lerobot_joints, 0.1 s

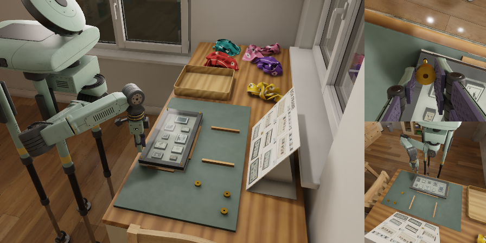R joints 96 98 -65 138 -66 101 -151, 486 -127 114, 0 0 -100, -29 96 0, 23. Torso joints 618. Base. Camera 909 -988 922, -22 78 -59, 97 26 -2
{"j1.pos": 96.4, "j2.pos": 97.5, "j3.pos": -64.6, "j4.pos": 138.3, "j5.pos": -65.8, "j6.pos": 100.6, "j7.pos": -151.2, "grip.pos": 19, "t1.pos": 618.4, "forward.pos": 0.0, "left.pos": 0.0, "turn_left.pos": 0.0}

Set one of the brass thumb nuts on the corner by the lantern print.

{"j1.pos": 95.8, "j2.pos": 95.2, "j3.pos": -66.1, "j4.pos": 139.1, "j5.pos": -68.4, "j6.pos": 101.3, "j7.pos": -158.0, "grip.pos": 11, "t1.pos": 618.4, "forward.pos": 0.0, "left.pos": 0.0, "turn_left.pos": 0.0}
